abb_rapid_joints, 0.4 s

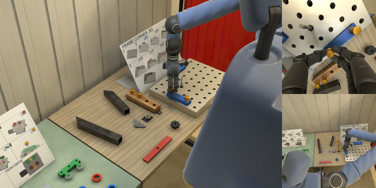R joints 98 62 -117 116 -70 -4 6, 615 -411 99, -3 3 -100, -72 70 4, 12, tips 0 -18 176, 15 18 177, -15 16 177. Torso joints 821. Base. Camera -215 821 1238, 50 -60 -63, -76 -64 0
MoveAbsJ [97.8,62.5,-117.3,116.0,-70.0,-3.5,5.8], vmax, fine, tool0;
g_MoveTo 12.1;
Set_thumb [0.0,-17.6,175.5];
Set_index [15.2,17.5,177.0];
Set_middle [-15.2,16.4,177.4];
Set_torso [821.3];
Set_base [0.0,0.0,0.0];

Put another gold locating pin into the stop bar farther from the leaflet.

MoveAbsJ [97.0,62.4,-117.4,115.6,-69.3,-4.1,5.4], vmax, fine, tool0;
g_MoveTo 0.1;
Set_thumb [0.0,-9.1,172.2];
Set_index [15.2,10.8,174.7];
Set_middle [-15.2,9.4,175.4];
